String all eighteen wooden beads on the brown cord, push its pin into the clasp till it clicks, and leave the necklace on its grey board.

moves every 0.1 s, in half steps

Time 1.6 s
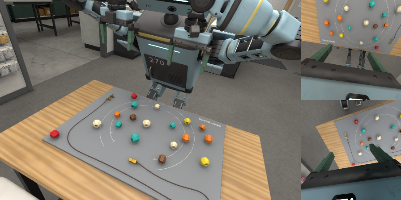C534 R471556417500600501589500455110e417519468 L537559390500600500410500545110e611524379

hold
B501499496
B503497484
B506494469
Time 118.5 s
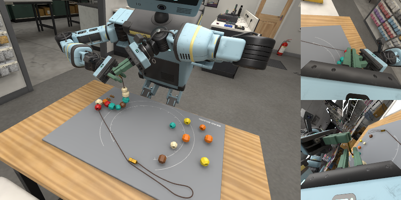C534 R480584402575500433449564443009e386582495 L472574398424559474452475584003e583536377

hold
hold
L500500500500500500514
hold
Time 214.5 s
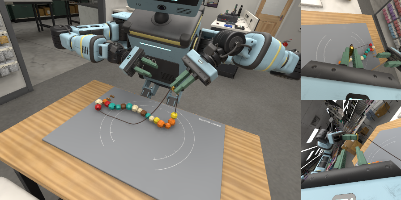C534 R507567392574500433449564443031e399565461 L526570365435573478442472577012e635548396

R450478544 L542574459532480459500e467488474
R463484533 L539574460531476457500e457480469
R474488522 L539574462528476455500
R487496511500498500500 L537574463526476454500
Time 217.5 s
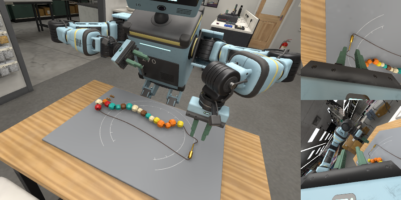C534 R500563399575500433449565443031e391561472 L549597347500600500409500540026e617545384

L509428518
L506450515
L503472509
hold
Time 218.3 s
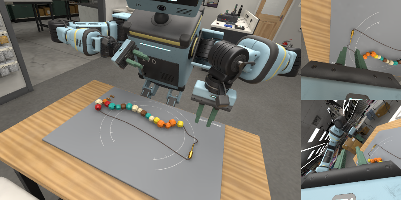C534 R500563399575500433449565443031e391561472 L551587350500600500409500540026e618542386

hold
hold
hold
hold
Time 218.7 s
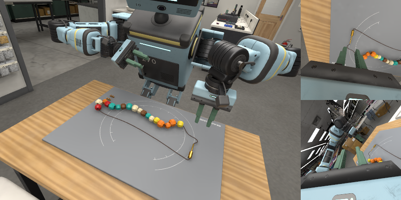C534 R500563399575500433449565443031e391561472 L551587350500600500409500540026e618542386

done
